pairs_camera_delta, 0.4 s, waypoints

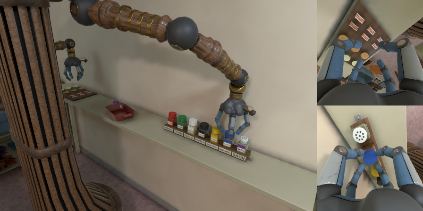R 371 128 1114, -1 92 39, -96 -13 26, 54, tips 0 -37 179, 37 0 179, 0 37 179, -37 0 179. L -717 -240 1849, 0 92 39, 76 25 -59, 75, tips 0 47 179, 47 0 179, 0 -47 179, -47 0 179. Base. Camera 1531, 1 -92 -39

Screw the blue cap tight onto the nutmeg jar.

R: position x=+0 y=+0 z=+0 rotation rx=+0.2 ry=-28.7 rz=-12.2 thumb thumb_x=+0 thumb_y=+0 thumb_z=+0 index index_x=-1 index_y=+0 index_z=+0 middle middle_x=+0 middle_y=+0 middle_z=+0 ring ring_x=+0 ring_y=+0 ring_z=+0 | L: position x=-1 y=+0 z=+0 rotation rx=+0.2 ry=+0.7 rz=-0.6 thumb thumb_x=+0 thumb_y=+0 thumb_z=+0 index index_x=+0 index_y=+0 index_z=+0 middle middle_x=+0 middle_y=+0 middle_z=+0 ring ring_x=+0 ring_y=+0 ring_z=+0 | base forward=+0 left=+0 turn_left=+0.0
